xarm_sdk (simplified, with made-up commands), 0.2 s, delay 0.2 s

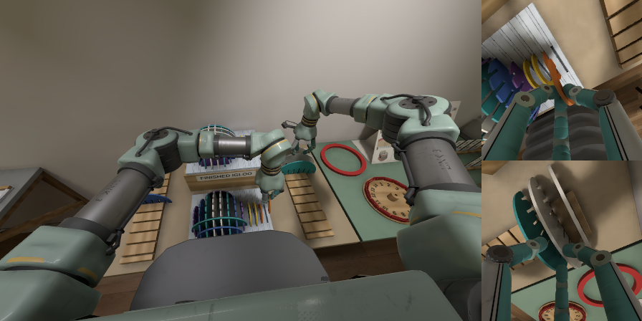R 605 -342 144, -1 1 -100, 51 -86 -1, 31, tips 0 -30 147, 9 5 146, -26 15 147. L 375 -143 153, -9 -5 -99, -2 -100 5, 0, tips 0 10 146, 5 -4 145, -5 -4 145. Base. Camera 106 -13 683, 65 -7 -76, -11 -99 0
right.set_servo_cartesian([605.1, -341.9, 143.6, -179.3, 0.4, 30.6])
right.set_gripper_position(183)
right.move_thumb(0.0, -30.3, 146.8)
right.move_index(8.5, 4.7, 146.4)
right.move_middle(-25.7, 15.1, 146.6)
left.set_servo_cartesian([375.4, -142.5, 153.2, 177.0, 5.4, -1.2])
left.set_gripper_position(0)
left.move_thumb(0.0, 9.9, 145.8)
left.move_index(4.7, -4.4, 145.2)
left.move_middle(-4.7, -4.4, 144.6)
base.move(0.0, 0.0, 0.0)

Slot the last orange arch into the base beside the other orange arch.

right.set_servo_cartesian([605.9, -342.3, 141.7, -179.6, 0.3, 30.5])
right.set_gripper_position(184)
right.move_thumb(0.0, -29.8, 146.8)
right.move_index(8.0, 4.7, 146.5)
right.move_middle(-25.4, 14.7, 146.6)
left.set_servo_cartesian([374.5, -148.3, 79.1, 176.5, 5.0, -0.3])
left.set_gripper_position(266)
left.move_thumb(0.0, -22.1, 121.8)
left.move_index(-29.7, 17.2, 107.0)
left.move_middle(29.8, 17.2, 107.3)
